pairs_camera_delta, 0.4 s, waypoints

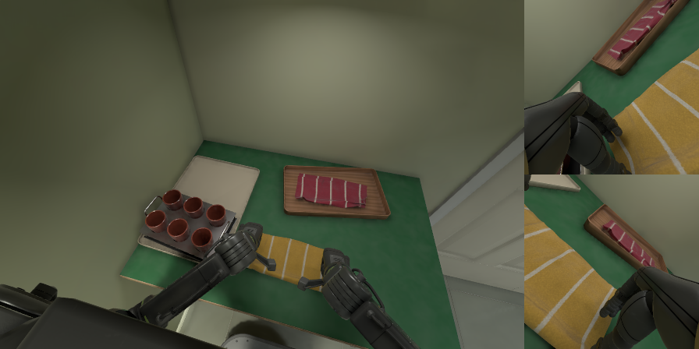R 171 259 631, 0 63 77, 25 -75 61, 31, tips 7 -3 104, 17 36 103, 4 45 105, -9 36 47, -18 35 43. L -19 205 677, 1 63 77, -24 75 -61, 36, tips 6 3 104, 18 -46 106, 4 -46 105, -8 -36 47, -18 -35 43. Base. Head 14 50. Camera 684, 0 -64 -76

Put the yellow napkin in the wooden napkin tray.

R: position x=-12 y=+24 z=-20 rotation rx=+2.0 ry=+0.4 rz=-0.3 grip=+1 thumb thumb_x=+0 thumb_y=+0 thumb_z=+0 index index_x=+1 index_y=+3 index_z=+1 middle middle_x=+0 middle_y=+0 middle_z=+0 ring ring_x=+0 ring_y=-1 ring_z=+0 little little_x=+0 little_y=+0 little_z=+0 | L: position x=-13 y=+28 z=-24 rotation rx=+2.3 ry=+0.4 rz=+0.3 grip=+1 thumb thumb_x=+0 thumb_y=+0 thumb_z=+0 index index_x=+0 index_y=+0 index_z=+0 middle middle_x=+0 middle_y=+0 middle_z=+0 ring ring_x=+0 ring_y=+1 ring_z=+1 little little_x=+1 little_y=+1 little_z=+0 | base forward=+0 left=+0 turn_left=+0.0
